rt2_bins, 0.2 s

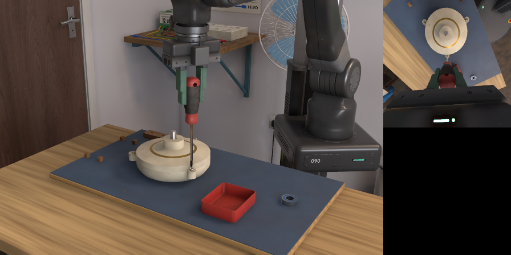R 462 -456 225, -1 0 -100, -43 90 0, 31. Camera 1434 -517 529, -93 6 -36, 6 100 1

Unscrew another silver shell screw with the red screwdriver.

0 128 130 128 126 129 42 205
